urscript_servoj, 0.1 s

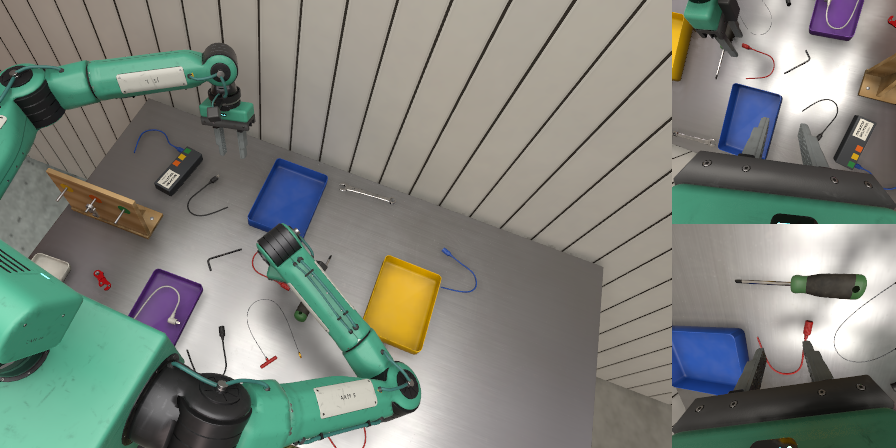R joints 41 45 -55 127 49 -101 -37, 477 -199 934, 23 -1 -97, -95 -21 -22, 51. L joints 87 18 -82 75 -72 94 -115, 623 14 1091, -30 -24 -92, -16 97 -20, 40. Torso joints 701. Base. Camera 54 -354 2016, 47 7 -88, 38 -92 13
servoj([0.7144, 0.7853, -0.9557, 2.2202, 0.8505, -1.7637, -0.6519]) # right
rq_move(138) # right
servoj([1.5257, 0.3205, -1.4268, 1.3016, -1.2603, 1.6430, -2.0063]) # left
rq_move(161) # left
set_torso([0.701])
set_base([0.000, 0.000, 0.0000])

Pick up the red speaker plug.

servoj([0.6112, 0.9521, -0.8483, 2.2801, 0.9319, -1.7039, -0.5319]) # right
servoj([1.5314, 0.2756, -1.3789, 1.3135, -1.2495, 1.6370, -2.1470]) # left
set_base([0.000, 0.000, 0.0002])
